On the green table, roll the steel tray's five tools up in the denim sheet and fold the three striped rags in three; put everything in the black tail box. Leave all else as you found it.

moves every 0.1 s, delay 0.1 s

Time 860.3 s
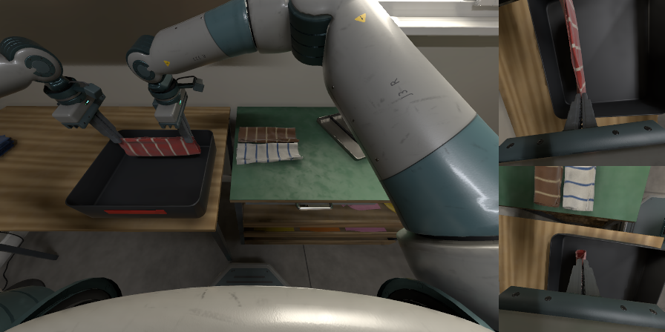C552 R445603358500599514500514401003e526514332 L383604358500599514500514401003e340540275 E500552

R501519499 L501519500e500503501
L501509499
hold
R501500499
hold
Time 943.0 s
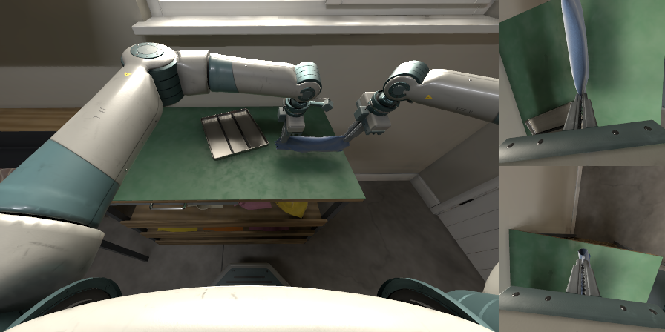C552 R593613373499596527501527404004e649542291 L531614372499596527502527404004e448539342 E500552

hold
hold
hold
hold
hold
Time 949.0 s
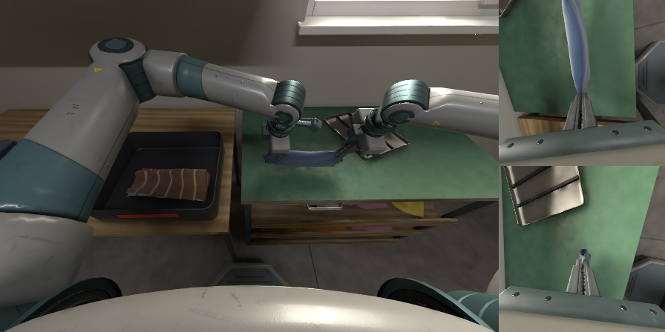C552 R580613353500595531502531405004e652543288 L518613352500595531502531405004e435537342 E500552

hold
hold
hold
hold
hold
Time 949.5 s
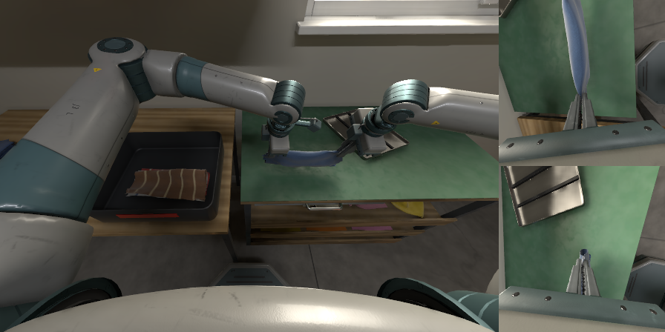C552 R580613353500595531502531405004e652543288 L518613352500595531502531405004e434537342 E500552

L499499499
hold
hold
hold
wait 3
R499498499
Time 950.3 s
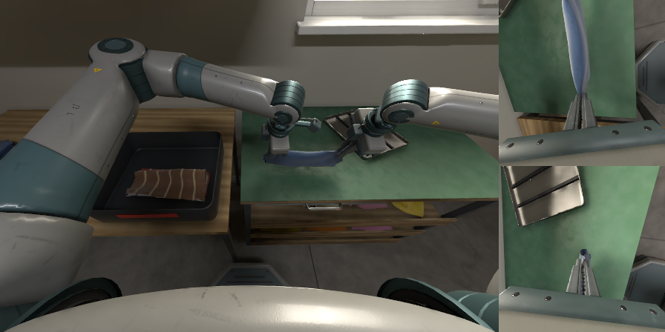C552 R580613353500595531502531405004e652543288 L518613353500595531502531405004e434537342 E500552

hold
hold
hold
hold
hold
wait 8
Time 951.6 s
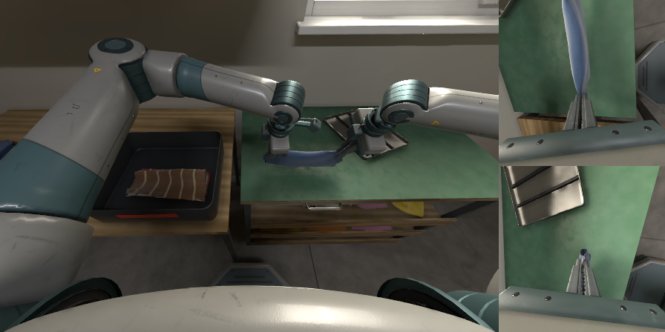C552 R580613353500595531502531405004e652543288 L518613353500595531502531405004e434537342 E500552

hold
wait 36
R499497499 L499497499
R496491499 L496491499
R493484500501500500500 L493484499501500500500
R488475500502500500500 L488475499502500500500
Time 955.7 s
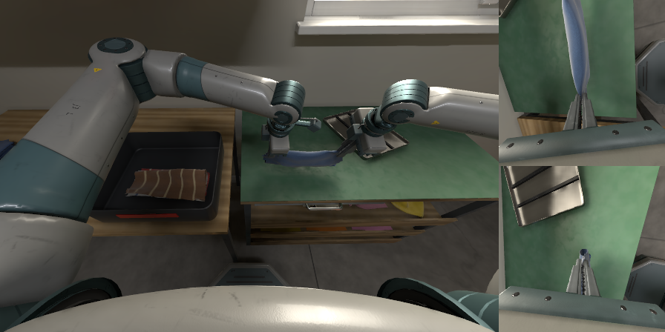C552 R579612353500595531502531405004e652543288 L517613353500595531502531405004e434537342 E500552

R483469501503500500500 L483469499503500500500
R480467501504499500500 L480467500504499500500
R478468502504499500500 L478468500504499501500
R477472502504500500500 L477471501504499501500
R476475502503500500500 L475475501504500501500
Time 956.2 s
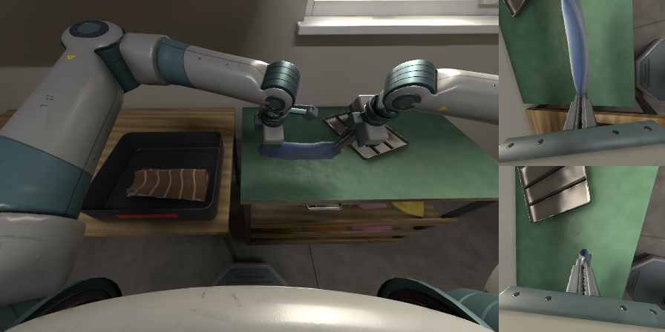C552 R573601354500594535502535406004e648538293 L511601353500594535502535406004e426528340 E500552

R473479502503500500500e485486520 L472479502
R471482502503500500500e482485522 L471482502503500500500
R468484503503500500500 L468484502
R466486503 L466486503502500500500
R464487504502500500500 L464487503502500500500
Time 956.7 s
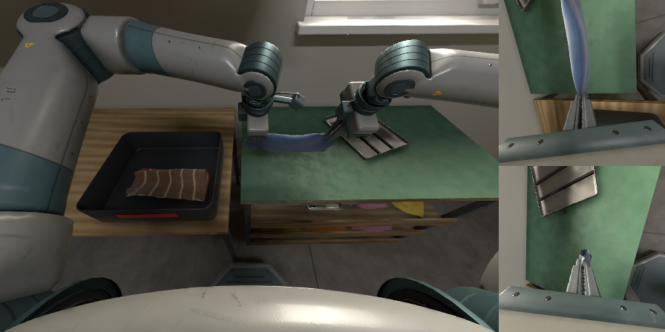C552 R563594355500592538502538408004e642533300 L501594354499592538502538408004e417525338 E500552

R463488504503500500500 L463488504503500500500
R462490504 L462490504e463495487
R462491503503500500500 L462492504503500500500
R463493503 L462494504
R463495504502500500500 L463495504502499500500
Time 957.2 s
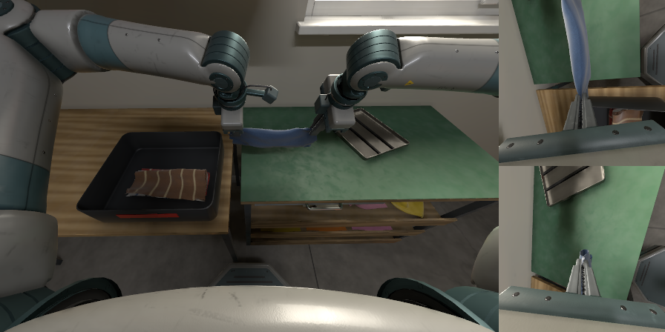C552 R547590357500591541502541409004e629528314 L485590356500591541502541409004e399523331 E500552

R464497504502500500500e470493524 L463496504
R464497505e469492523 L464497504
R465497504502500500500 L464497504502500501500
R464497504 L464497505
R464498505502499500500 L464497505502500500500
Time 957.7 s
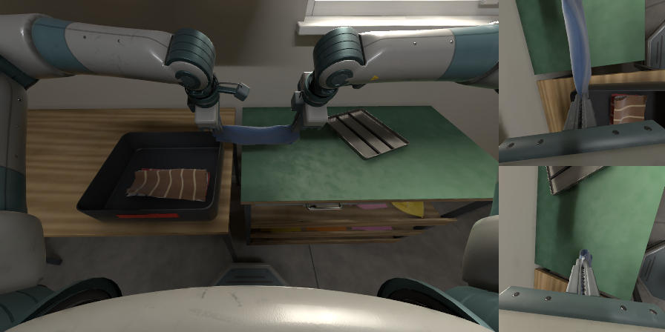C552 R534589359500591542502542409004e618525322 L472589358499591542502542409004e388524326 E500552

R464498505 L464498505
R465498506502500501500 L464498505502500500500
R465497505502500501500 L464498505
R465497505 L464497505
R465498505502500500500e464496515 L464497506e469505475
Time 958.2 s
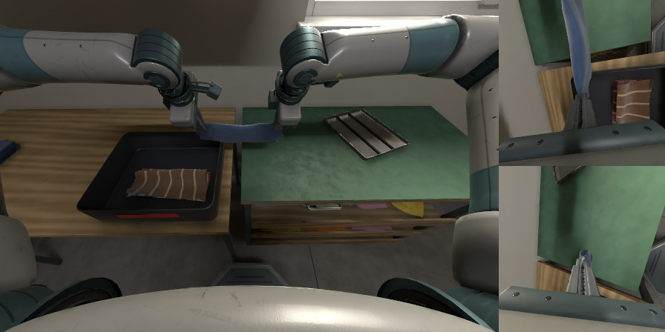C552 R519589362499590544502544410004e604525330 L457589360499590544502544410004e374527318 E500552

R464498505 L464497506502500500500
R464498506502500500500 L464498506
R465498506 L465498505
R465498506 L465498505
R466498505502500500500 L465498506502499500500
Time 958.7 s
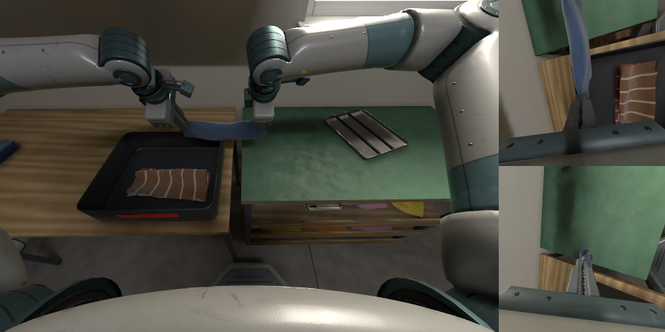C552 R504589365500589545502545411004e589523335 L443589363500589545502545411004e362530307 E500552

R466498505 L465498506
R465498506 L464498506
R463498506502500501500 L463498506501500501500
R462499507 L462498506
R460499507 L460498506e480506472
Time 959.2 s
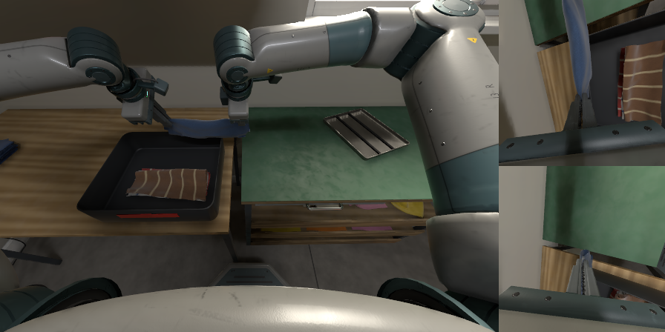C552 R490588367500589546502546411004e575523339 L428589366499589546502546411004e353534297 E500552

R459499507 L459499507502500500500
R458499506 L458499507
R459500506502499500500 L458499507
R460501507 L460499507
R463501507 L462500506
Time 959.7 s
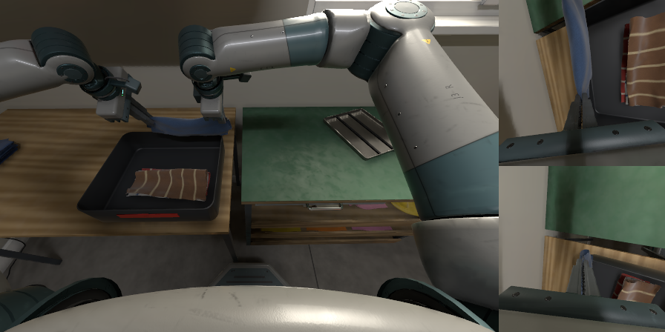C552 R471589371500588547502547412004e555524340 L409589370499588547502547412004e344537283 E500552

R466501506 L465501506
R469501506 L468501505
R473502505 L473501505
R479503504502500501500 L478502504
R484506503 L483506503502500500500
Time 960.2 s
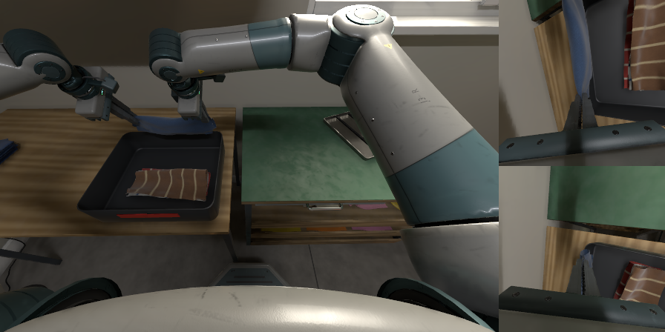C552 R458590373500588547502547412004e544526339 L397590372499588547502547412004e341540277 E500552

R489515503 L487515502
R491525502502500500500 L491525502502500501500e496509493
R494533501 L494532501502500501500e498508496
R497535500502500500500 L497535501
R500536499 L499535499
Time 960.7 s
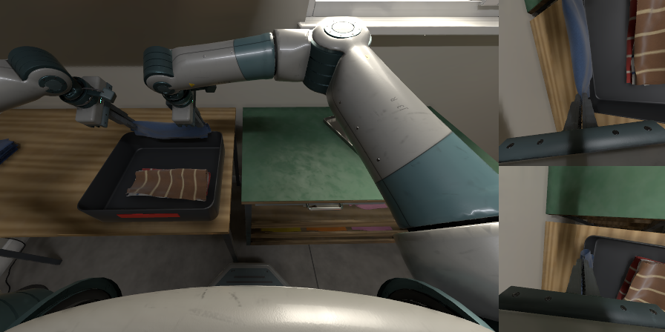C552 R453598375499587549502549413004e538531340 L391598374499587549501549413004e340543274 E500552

R501534499 L500534498
R501531499e495517501 L501530499
R501527499 L501527499
R501521498 L501521498
R501515498 L501514499
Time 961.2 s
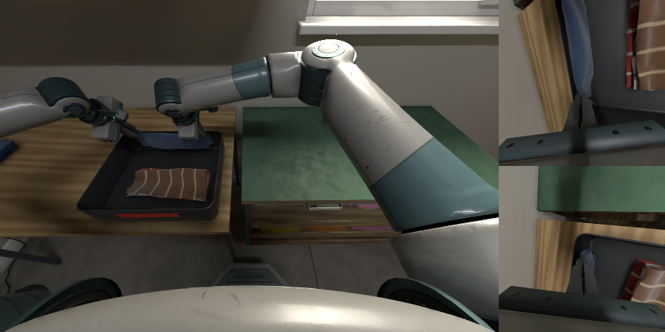C552 R452612375499587550502550413004e537538340 L390612374499587549501549413004e339547273 E500552

R502508499 L501508499
R502503499
hold
hold
hold
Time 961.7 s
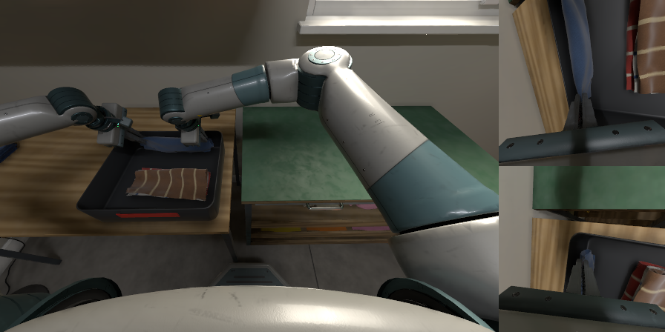C552 R452616375499587550502550413004e536540340 L390616374499587549501549413004e339548274 E500552

R501501498 L501500498501499499500
R502504498 L501503497
R502506496 L501506495
R502507494501500501500 L501507493502500500500
R502507491 L501506490
R502506488 L501505488
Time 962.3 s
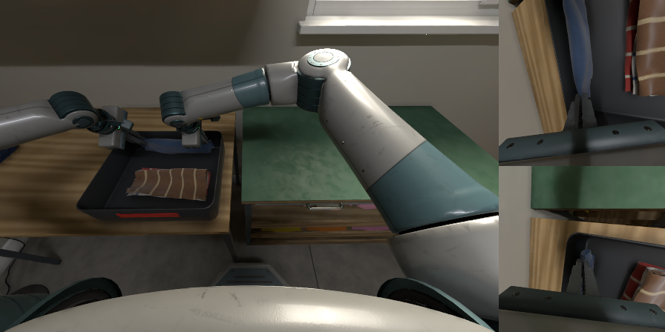C552 R452618374499587550502550413004e537542341 L391618373499587550502550413004e339549273 E500552

R502505486501500500500 L502505486
R501505485 L502505486
R501505486 L501505486
R501506486 L501506486
R502506487 L501506487
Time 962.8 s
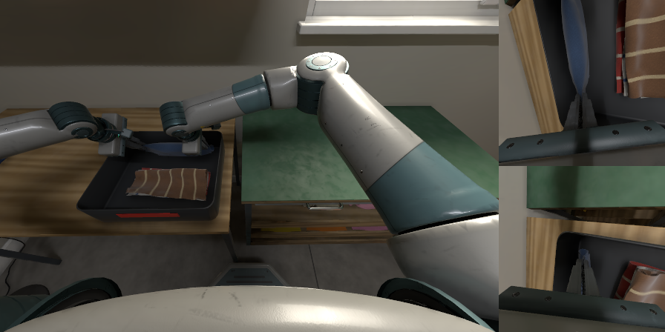C552 R453622369499586551502551414004e536544341 L391622368499586551502551414004e337550268 E500552

R502507487 L501507487
R501508487 L501507487
R501509488 L501508488
R501510489 L501509489e499501496
R501510490 L502510490e499500497
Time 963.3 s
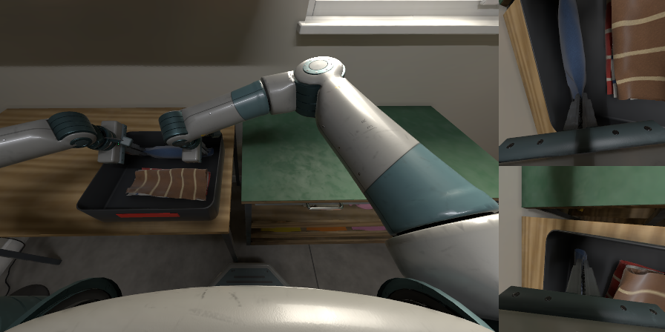C552 R453625365499586550502550414004e536545341 L391625363499586551502551414004e337551266 E500552

R501509492 L502509492
R501509493 L501509493
R501507495 L500507495
R501506496 L500505496
L501503497
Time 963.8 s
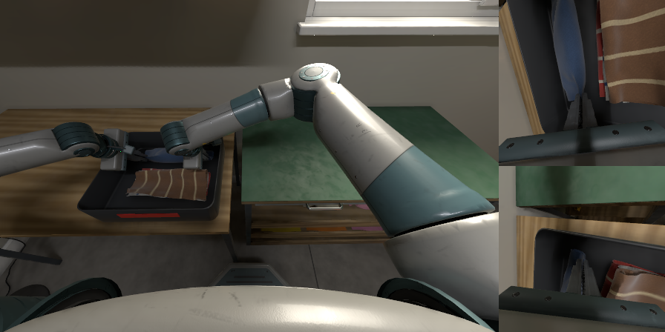C552 R453630362499586550502550414004e535548341 L391630361499586551502551414004e336552265 E500552

hold
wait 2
L501498500
hold
L502498500
R502499499 L502497500
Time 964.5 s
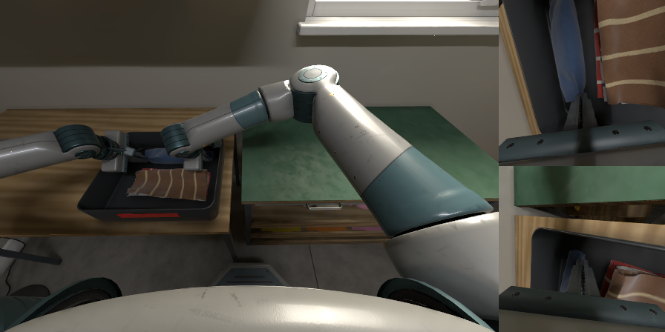C552 R453631362499586550502550414004e535549341 L391631360499586551502551414004e336553264 E500552

hold
L502498500
hold
hold
hold
R501499500500500500510 L501499499500500500510
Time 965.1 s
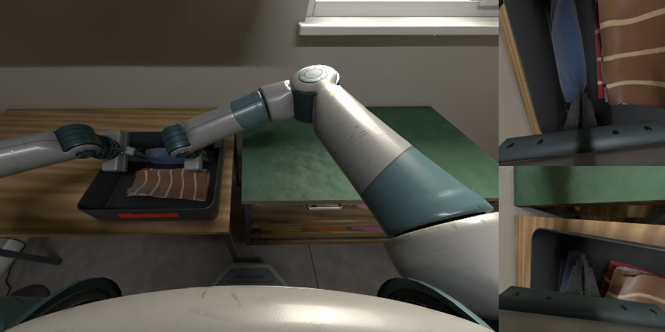C552 R453631362499586550502550414004e535549341 L391631361499586551502551414004e336553265 E500552

R501499500500500500509 L501498499500500500509
hold
R501499499
hold
L501499499
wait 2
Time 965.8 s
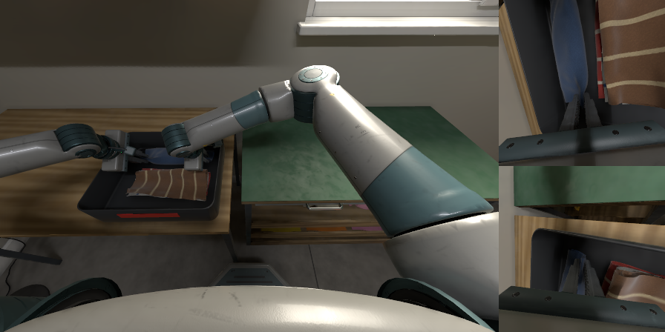C552 R453631362499586550502550414013e535549341 L391630361499586551502551414013e336553265 E500552

hold
hold
L501499498
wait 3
R501493495499500500503 L501494495499500500503
R501487491497500500509 L500488492497500500509
R500478489494500500500 L500479491493500500500
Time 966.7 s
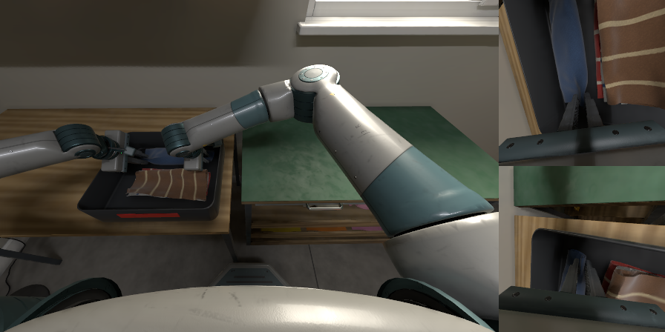C552 R453629361499587549502549413022e535548341 L391629359499587550502550413022e336552264 E500552

R501472490490500500508 L500473491489500501508
R501468493485500500500 L501468493485500501500
R502466495482500500507 L501465495482500500507
R502465495483500500500 L502464494483500500500
R502464492486500500507 L502463492486500500507
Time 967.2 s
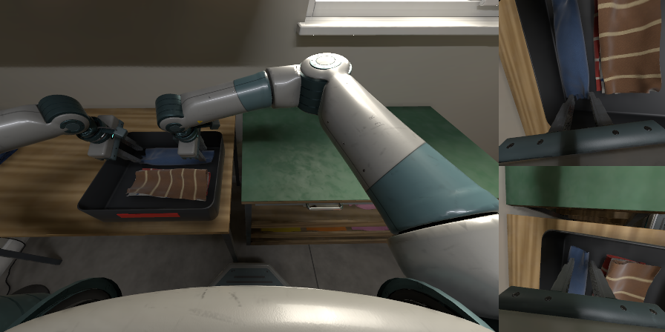C552 R453619358499594534502534406037e538543341 L391619357499594534502534406037e337549268 E500552

R504464488490500500500 L502464488489500500500
R506464485492500500507 L501464484491500500507e503486506
R508465483493500500500 L502465482493500500500e501486501
R509466482494500500506 L502466481494500500506
R510468481 L502467481495500500500
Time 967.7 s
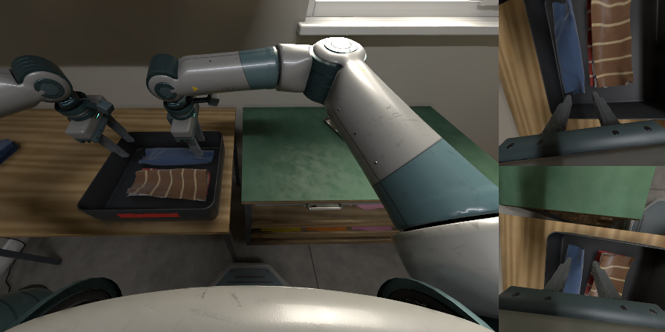C552 R455604353499598521502521402057e540537341 L391605352500598521502521402057e339543272 E500552

R510468480498500500507 L502468480497500500507
R511469480 L502469480
R512470480499500499504 L503470480500500500504
R513473481 L503473481
R512477483 L503476483
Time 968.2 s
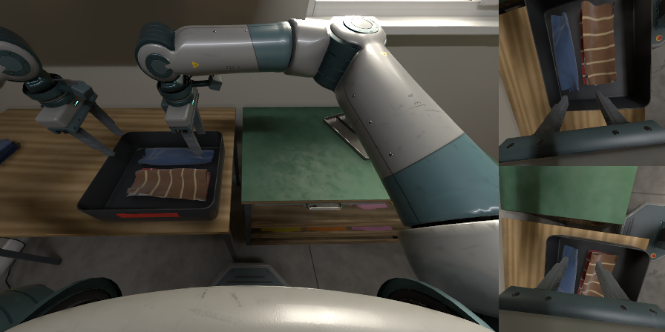C552 R459591345499598518502518402068e545528340 L392591344500598518502518402068e338539268 E500552

R510482486 L502482487
R508486490 L502486490
R506491493 L502491493
R503495496500500500503 L501495496499500500503
hold
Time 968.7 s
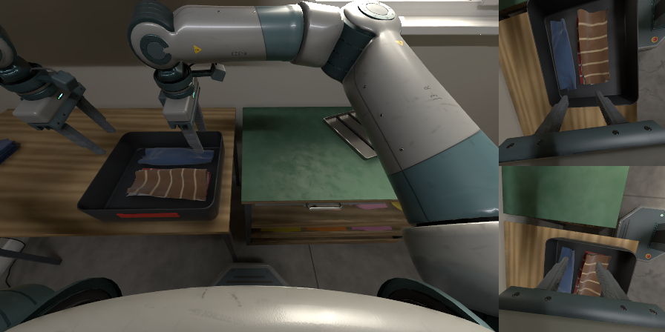C552 R462586341500598518502518402071e547524340 L392586340500598518502518402069e337538267 E500552

R501499499
hold
hold
hold
hold
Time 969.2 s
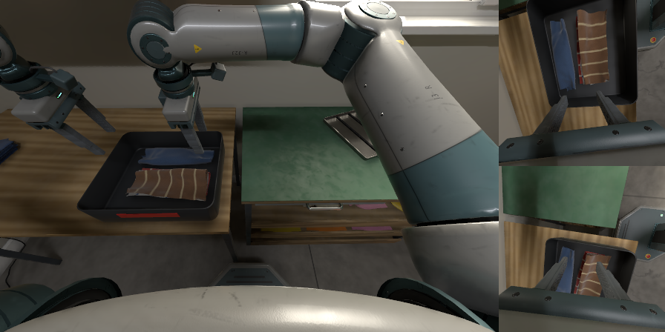C552 R462586341500598518502518402071e547524340 L392586340500599517502517401071e337538267 E500552

hold
hold
hold
hold
hold
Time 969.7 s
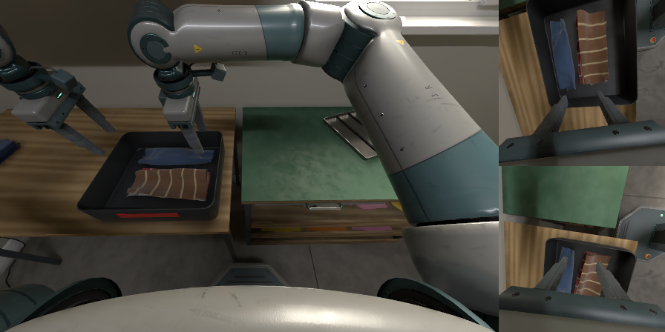C552 R462586341500598518502518402071e547524340 L392586340500599517502517401071e337538267 E500552

done
